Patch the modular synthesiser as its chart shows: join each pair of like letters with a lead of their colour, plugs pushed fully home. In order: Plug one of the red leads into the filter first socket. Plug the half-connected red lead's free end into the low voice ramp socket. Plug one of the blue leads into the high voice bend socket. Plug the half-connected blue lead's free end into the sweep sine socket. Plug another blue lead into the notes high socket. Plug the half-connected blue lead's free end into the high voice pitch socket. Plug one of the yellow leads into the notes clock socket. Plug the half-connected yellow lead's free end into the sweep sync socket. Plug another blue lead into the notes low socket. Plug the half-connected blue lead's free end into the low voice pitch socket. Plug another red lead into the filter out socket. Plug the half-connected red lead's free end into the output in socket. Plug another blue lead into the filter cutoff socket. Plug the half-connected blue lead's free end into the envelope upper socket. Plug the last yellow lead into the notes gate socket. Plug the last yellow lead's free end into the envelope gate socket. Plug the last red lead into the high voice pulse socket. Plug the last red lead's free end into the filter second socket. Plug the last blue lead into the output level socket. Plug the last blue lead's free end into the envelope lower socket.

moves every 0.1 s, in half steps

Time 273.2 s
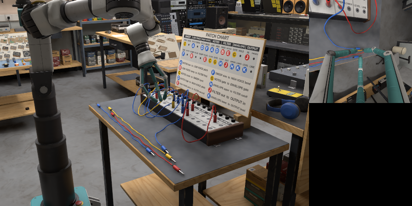C520 R503602549532587463486465407025t500481700i516509700m483509700e475502496

R489558440488544477500
R494568448488544477500
R500574457488542477500
R502580467490542476500e529546544
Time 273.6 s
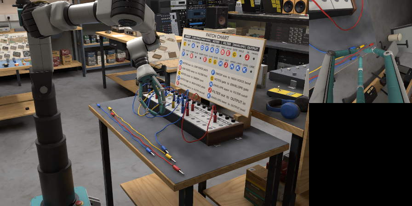C520 R502612541531581451462463415025t500481700i516509700m483509700e478508500

R505586474491542478500
R505594481492538480500
R505600485493532481500
R503596490495522487500
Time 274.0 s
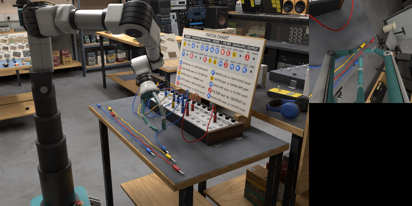C520 R504629535528574439438465430025t500481700i516509700m483509700e483518510

R500584496
R497556499e502544510
Re498526494
hold
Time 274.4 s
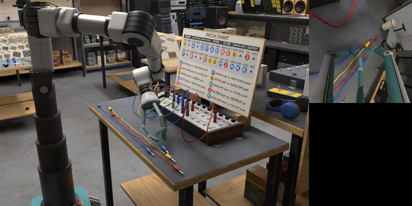C520 R504638535527573437435466432025t500481700i516509700m483509700e484526514

hold
hold
hold
R504510494500504500500
R510524487500508500500
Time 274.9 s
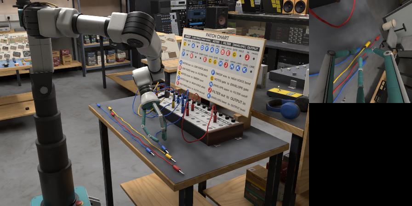C520 R504639535527573438435466432025t500481700i516509700m483509700e484527513

R512534487500508500500
R511534489500506500500
R512524497
R515514505
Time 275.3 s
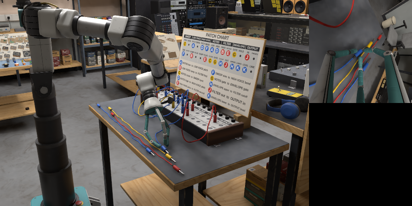C520 R506645532524573436432466435025t500481700i516509700m483509700e484530514

R513510506
R506510504
R501510502
R498508501t500503500i497499500m502498500
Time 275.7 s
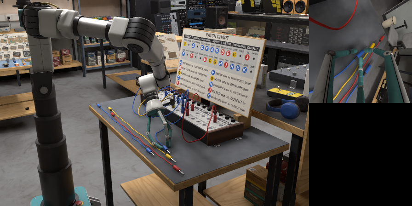C520 R508647533524573436432466435024t500482699i516509700m484510700e485532515

R496506500t500504500i495498500m504497500
R493504499t500504500m504497500
R492502497t500503501i495497500m504497500
R492502497t500498501i495497500m499499500
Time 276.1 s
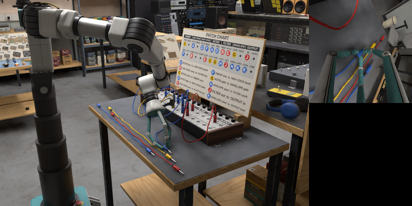C520 R508647533525573436432466435014t500487699i511507700m488508700e485532516

Ri495497500
Rt500501500i499499500m501498500
Rt500505499i494497497m506495498
hold
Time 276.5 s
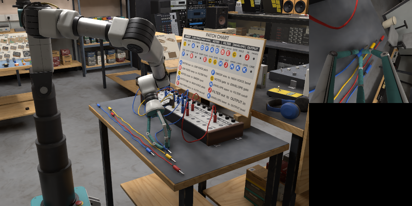C520 R508647533525573436432466435013t500487699i510506700m488508700e484532515

Ri494496497
hold
R495500498t500506498i492495497m508494497
R495496498i491495497m509494497
R495492498
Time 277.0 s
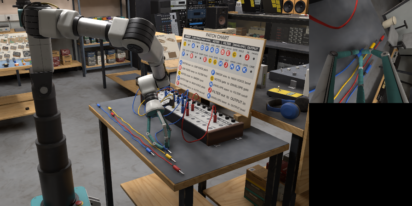C520 R508647533525573436432466435011t500488699i509505699m489508699e484532515

R496486500
R495472504t500507498i493496498
R494454513t500505499i498499500m505495498
R492432523507502501500i500501500m506494497
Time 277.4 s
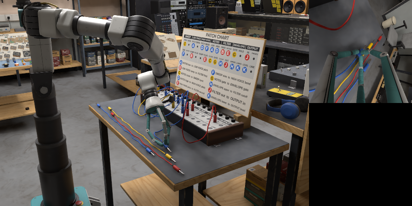C520 R507642534524573437432466435009t500488699i506503699m489508700e484530514

R490410530517502506500
R493396531529502512500t500505498i499500500m505493497e474430424
R495392530536502515500
R499394530542502518500t500506498i498499500m506492497
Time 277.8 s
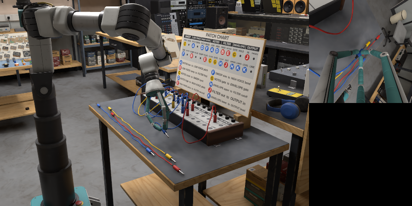C520 R506627540519584449434473430009t500488699i506504699m489508699e481520504

R502396532544502519500i497498499m508492496
R508398531546502518500t500507498m508491496
R515402531546502518500i497499499
R524404533546502518500
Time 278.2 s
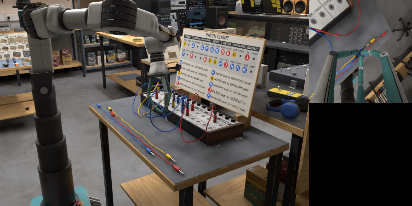C520 R507611546509596473435485425008t500488699i506503698m489507699e472514489

R533408534547502520500t500505498i499500500m504493498e459488447
R543416537545502521500
R554426538546502518500m505493497
R566438540546502518500
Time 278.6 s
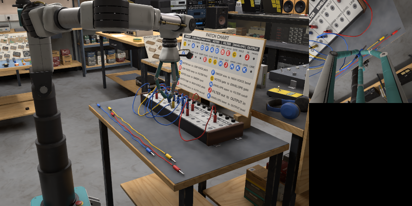C520 R514598554497600499435497424009t500488699i506503699m489507699e467512482

R575450541546504518500
R580462543546504518500
R582474549548502517500
R581488551548502517500t500506498m506492497
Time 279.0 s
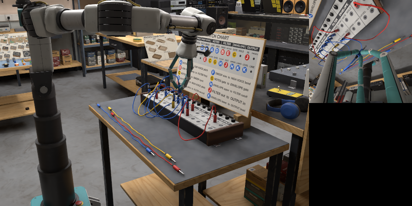C520 R527592563486596526434510426009t500488699i506503699m489507699e469515485

R577504553548502517500t500507498m507492497
R570526551545504516500t500508497i498499499m508491496
R562554546545504514500
R547584535538504513500
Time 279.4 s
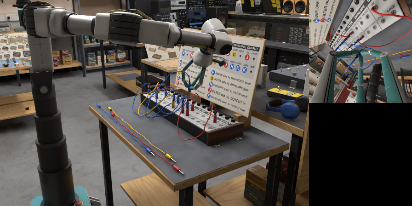C520 R539597573477584550431522431008t500489699i506503698m489507699e476524494

R529606525525502507500t500507498e520576550
R514610514512502504500e515566543
R503598507t500504499i500500501m505493498e509554533
R497572503e505540522
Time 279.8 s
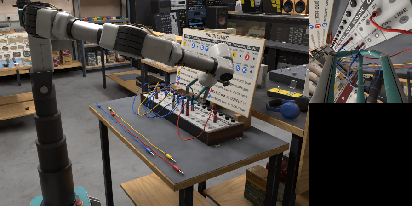C520 R542614576474579556430525433009t500488699i506503699m489507699e478535501

R494540502t500505498
R496514501i500500499m506493497
hold
hold
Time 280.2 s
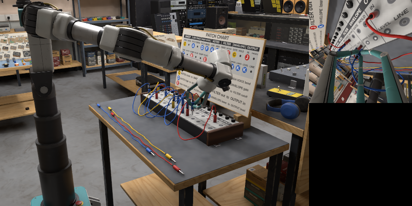C520 R542618576475579556430525433009t500488699i506503698m489507699e478537502

Rt500504499i497498499m506496498
hold
R498504501
R502514499
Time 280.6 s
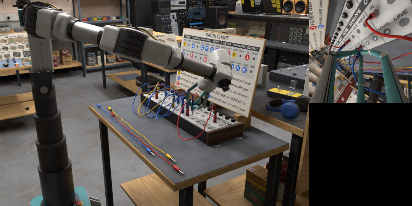C520 R542619576475579556430525433008t500488699i506502698m490508699e478537502

R502522499499500498500
R502520499
R498516501
R496512501
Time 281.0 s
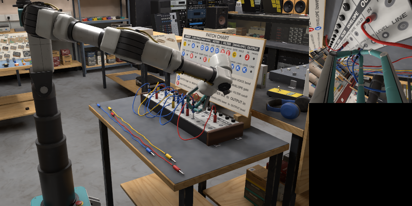C520 R542622575475579556430526433008t500488699i506502698m490508699e479539504

R496508501
hold
R496504501t500505499i497499499m506495498
Rt500506499i496499499m507494498
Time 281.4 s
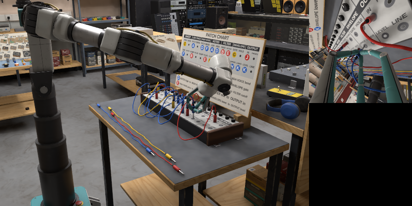C520 R543623575475579556430526433006t500488699i504502697m490508699e479540504

Rt500506498m508494497
Rt500506498i497498499m507494497
Rt500504499
Rt500504499i496498499m505496498
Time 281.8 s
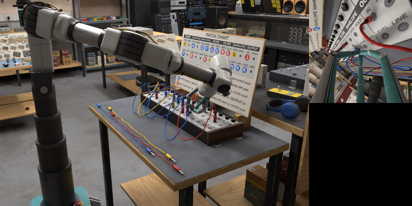C520 R542624576475579556430526433000t500492698i503501697m494504698e479540504

Rt500498501i503502502m498501501
Rt500502501i500500502m501499501
Rt500502501i499500501m501499501
Rt500504501m503498501
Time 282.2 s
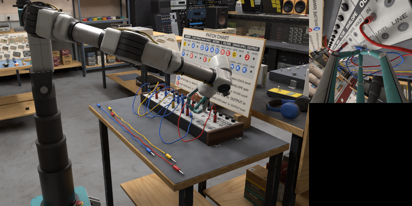C520 R542624576475579556430526433001t500493700i504503700m493504699e479540504

Rt500505500m504498500
Rm505497500
Rt500506498i493496498m506496498
Rm507496497
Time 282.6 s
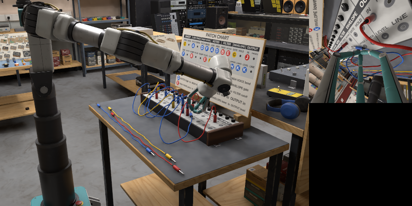C520 R542624576475579556430526433000t500495700i504503700m494503700e479540504

Ri492495497
Rt500506498
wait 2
R496476500t500504498i494496497m506497497
R495454498499498498500t500499498i500499498m500500498
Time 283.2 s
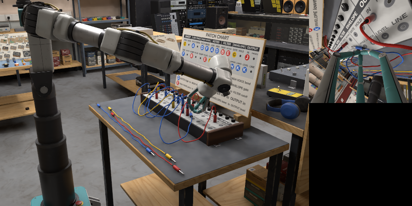C520 R542623575475579556430525433000t500495700i504503700m494503700e479540504

R493442494495490493500t500491499i507503499m494504499
R488444492488480487500t500489500i510505500m491505500
R487450490484470483500
R485456489481466480500
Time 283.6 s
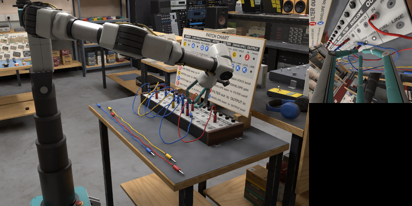C520 R542615574475582552436526428016t500485699i512507699m488507699e479533502

R482462483480464478500
R481470480478462479500
R477478475478462479500
R476486473478462479500
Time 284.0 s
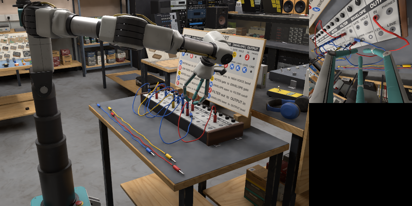C520 R539610569478591535459523412021t500483699i514508700m485508700e479526500

R476494473479464476500
R476502473479464476500
R478512477479462476500e492474486
R478518479478462479500e494480491
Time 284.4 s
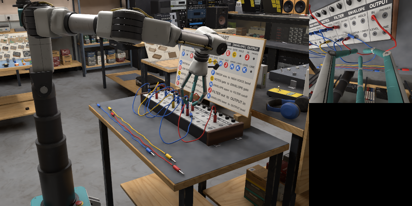C520 R536611564484596522478518404021t500483699i514508700m485508700e477522496

R481524484478462479500
R481530486478464479500
R483534490480466478500
R484542492484470481500
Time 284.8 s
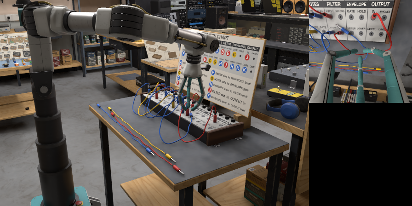C520 R534616560495600505504506400021t500483699i514508700m485508700e476519496

R486556493488480487500
R491570493
R494578496
R495578498
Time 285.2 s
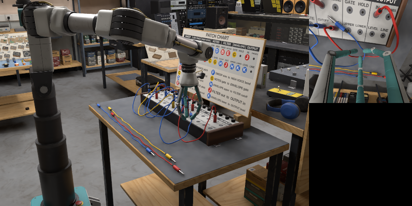C520 R533627558500600500512500401021t500483699i514508700m485508700e477523496

R496570500
R496556500
R498534501
hold
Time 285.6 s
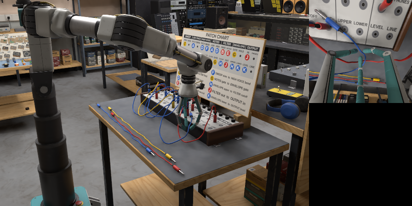C520 R533637558500600500512500401021t500483699i514508700m485508700e478527499

hold
Rt500503500i497499500m503499500
R496498501t500505500i496497500m505498500
Rt500505500i496497500m505498500
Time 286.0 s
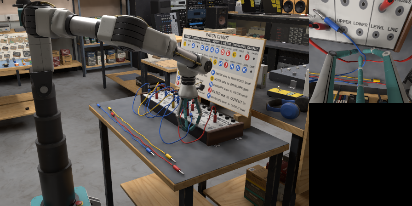C520 R533639558500600500512500401015t500486699i512507700m488507700e478528499

Rt500505500i496497500m504497500
Rt500505500i495498500m504497500
Rt500505500i495498500m504497500
Rt500505500i495498500m505497500
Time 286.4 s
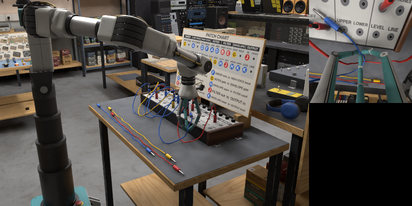C520 R533639558500600500512500401005t500492700i508504700m491505700e478528499

Rt500505500i495497499m506497499
Rt500506500i494497499m507497499
Rt500506500i493496499m508496499
Rt500507499
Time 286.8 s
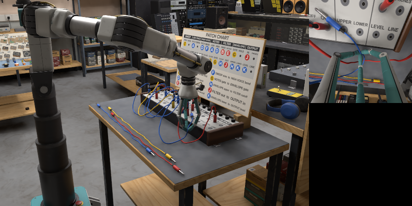C520 R533639558500600500512500401002t500495701i507504701m493504702e478528499

Rt500505498i495496497m506496497
Rt500510496i488493495m513493494
Rt500514494i483490492m518490491
Rt500516494i481488491m520488491
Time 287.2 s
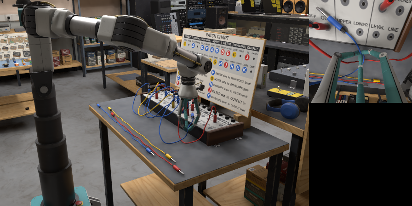C520 R533639558500600500512500401000t500497700i506505701m494504701e478528499

Rt500515494
hold
hold
R499478503
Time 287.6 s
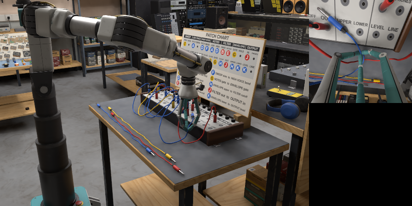C520 R533639558500600500512500401000t500497700i506505701m494504701e478528499

R501460504e502482499
R502442506
R504434509
R504428511
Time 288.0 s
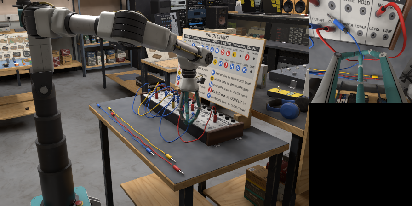C520 R534630559500600500512500401000t500497700i506505701m494504701e478524498

R505428513
R506428515
R506428519
R506428521
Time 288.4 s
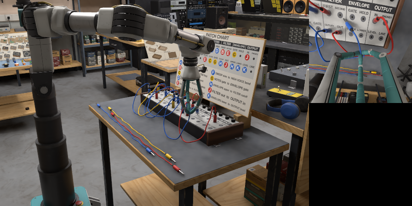C520 R535618562500600500512500401000t500497700i506505701m494504701e478520498

R505430522
R506430521
R505430522
R505428522e506472515
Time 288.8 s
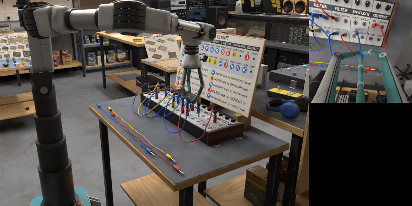C520 R537607565500600500512500401000t500497700i506505701m494504701e478516499

R503428523
R503428523
R502432521
R501438519
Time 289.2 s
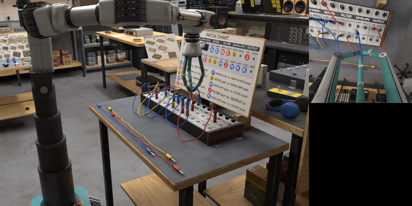C520 R538596568500600500512500401000t500497700i506505701m494504701e479511502

R498448516
R498464512
hold
hold
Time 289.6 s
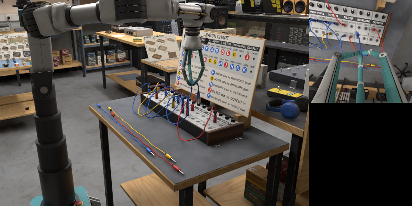C520 R538590570500600500512500401000t500497700i506505701m494504701e479508503

hold
hold
hold
hold
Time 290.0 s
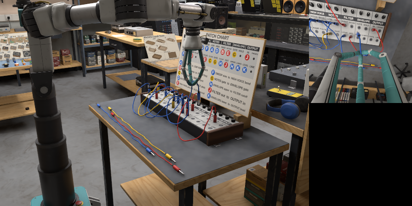C520 R538590570500600500512500401000t500497700i506505701m494504701e479508503

hold
hold
hold
hold
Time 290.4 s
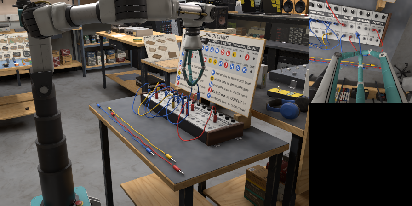C520 R538590570500600500512500401000t500497700i506505701m494504701e479508503

hold
hold
hold
R490498502486500508500
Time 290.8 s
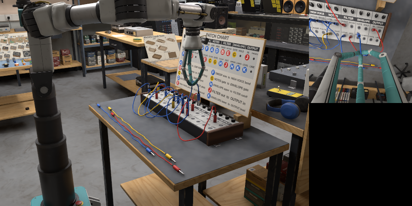C520 R538590570500600500512500401000t500497700i506505701m494504701e479508503

R486500503474500515500
R483504507463500521500
R484510509460500523500
R486516508458500524500
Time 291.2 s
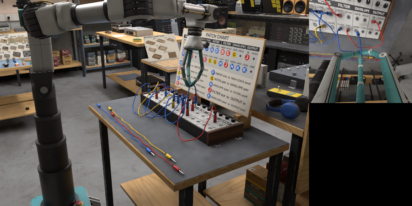C520 R535592569488597480514482403000t500497700i506505701m494504701e484507515

R488518507460500523500
R490522506468498517500
R493522503480498510500
R494516500
